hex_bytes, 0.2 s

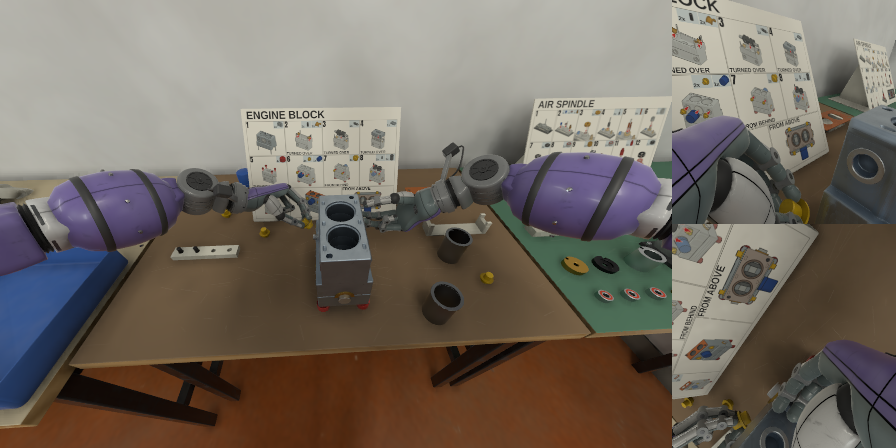R 69 324 364, -100 0 -6, -1 97 26, 38, tips 15 21 124, 24 73 125, 6 73 125, -10 40 66. L -80 372 388, 67 71 -23, -44 13 -89, 7, tips 15 -35 124, 24 -58 125, 5 -55 125, -10 -43 56. Base. Head 0 45. Camera 1265, 0 71 71, 100 0 0

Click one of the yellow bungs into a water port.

8008008008008008009B580080080080080080080080080080080080083A8427BA8B6978712FFF800800800800800800800800800800800800800800800800800
